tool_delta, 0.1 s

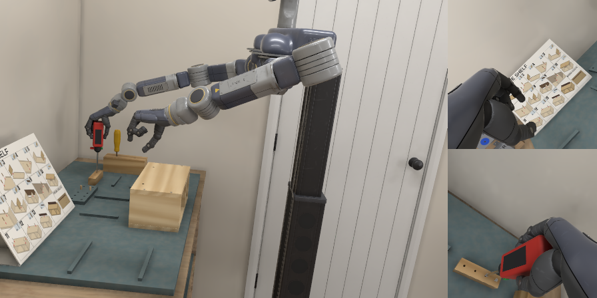R -490 459 1779, -5 100 3, -100 -5 4, 35, tips 2 21 123, 23 68 125, 6 74 127, -13 64 123, -28 64 110. L -207 306 1162, -40 91 13, 85 42 -32, 22, tips 15 -21 124, 15 -73 125, 7 -43 74, -10 -40 66, -21 -39 59. Base. Camera 678, 3 25 97, 99 -10 0

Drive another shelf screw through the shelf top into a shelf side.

R500500505500500500485t506517497i498488496m500490497r501500500l500500500 L500501499500500500501t500500500i500500500m500500500r500500500l500500500 B500500500
